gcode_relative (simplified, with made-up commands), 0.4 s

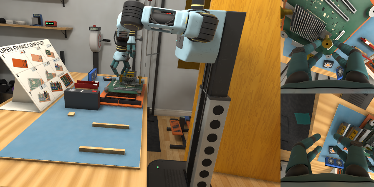R 399 -322 168, 0 1 -100, -34 94 1, 30, tips 19 -23 131, 19 23 131, -19 23 131, -19 -23 131. L 431 -81 101, 5 -7 -100, 85 53 0, 28, tips 19 22 131, 19 -22 131, -19 -21 131, -19 21 131. Base. Camera 289 1030 396, 1 -94 -35, -100 -4 6

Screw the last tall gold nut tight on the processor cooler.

T2 G91 G1 X4.8 Y14.8 Z-0.2 A0.1 B0.1 C51.2 S28.1
